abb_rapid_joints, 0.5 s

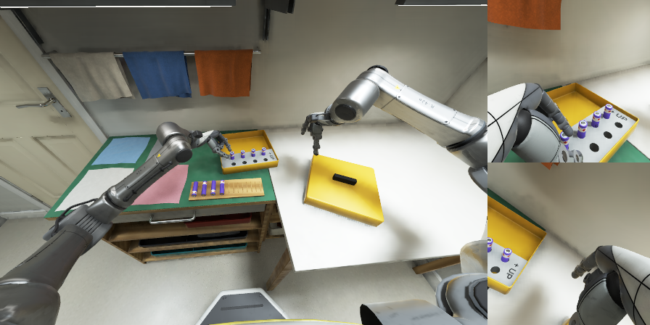R joints 53 71 -36 109 -118 79 -134, 612 -284 177, 0 0 -100, 100 0 0, 74, tips 9 -10 133, 17 112 134, 7 47 80, -11 44 71. L joints 39 36 -36 112 53 -59 56, 648 29 109, -13 -62 -77, -96 28 -6, 11, tips 15 -31 134, 16 -70 135, 7 -47 80, -11 -43 71. Torso joints 663. Base. Head -4 45. Camera 136 -6 564, 70 -4 -71, -6 -100 0
T_ROB_R: MoveAbsJ [52.8,70.5,-35.9,109.4,-118.0,79.2,-134.1], vmax, fine, tool0;
T_ROB_R: g_MoveTo 73.7;
T_ROB_R: Set_thumb [8.7,-10.1,133.0];
T_ROB_R: Set_index [16.6,112.3,133.9];
T_ROB_R: Set_middle [6.6,47.2,80.5];
T_ROB_R: Set_ring [-10.8,43.7,71.4];
T_ROB_L: MoveAbsJ [39.2,35.7,-35.9,112.2,52.7,-59.3,56.2], vmax, fine, tool0;
T_ROB_L: g_MoveTo 11.2;
T_ROB_L: Set_thumb [15.3,-30.9,134.4];
T_ROB_L: Set_index [16.2,-70.0,135.2];
T_ROB_L: Set_middle [6.9,-46.7,80.4];
T_ROB_L: Set_ring [-10.8,-43.4,71.4];
Set_torso [663.3];
Set_base [0.0,0.0,0.0];
Set_head [-3.7,45.3];

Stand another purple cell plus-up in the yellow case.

T_ROB_R: g_MoveTo 73.5;
T_ROB_R: Set_thumb [8.8,-9.9,133.1];
T_ROB_R: Set_index [16.6,112.3,133.8];
T_ROB_R: Set_middle [6.2,46.9,80.6];
T_ROB_R: Set_ring [-10.9,43.3,71.8];
T_ROB_L: MoveAbsJ [45.2,39.9,-36.5,106.6,79.1,-60.5,29.8], vmax, fine, tool0;
T_ROB_L: g_MoveTo 11.5;
T_ROB_L: Set_thumb [15.6,-31.4,134.4];
T_ROB_L: Set_index [16.0,-69.7,135.1];
T_ROB_L: Set_middle [6.8,-46.7,80.5];
T_ROB_L: Set_ring [-10.8,-43.4,71.5];
